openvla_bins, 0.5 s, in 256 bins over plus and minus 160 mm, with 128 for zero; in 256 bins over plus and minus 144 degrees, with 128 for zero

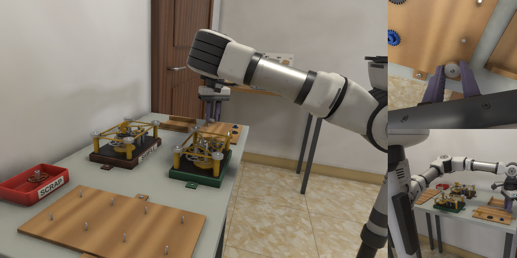R 70 -43 944, -6 94 33, -96 3 -27, 24. Base. Camera 294, 6 -94 -33

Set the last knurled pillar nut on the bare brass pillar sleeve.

132 111 81 128 116 124 44 128 128 128
